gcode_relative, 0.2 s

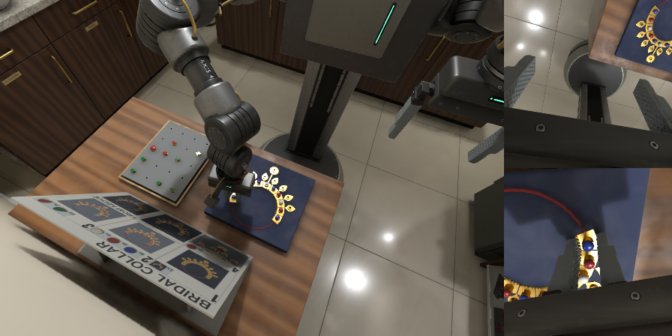R 567 -148 41, 0 0 -100, 11 -99 0, 20. L 500 180 383, 0 0 -100, 0 -100 0, 110. Base. Camera 826 -6 679, -49 -17 -85, -37 93 3

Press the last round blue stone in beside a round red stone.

T1 G91 G1 X-0.8 Y0.1 Z-0.3 A0.0 B-0.2 C0.0 S26.9
